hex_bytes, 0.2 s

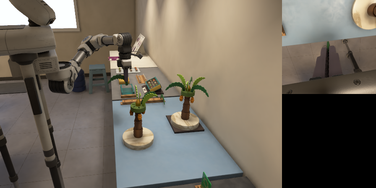R -84 388 1057, 1 100 0, 26 0 -97, 3. Base. Camera 674, 0 41 91, 100 0 0

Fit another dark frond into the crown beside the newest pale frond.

774A8B748806805A6EFF4800800800
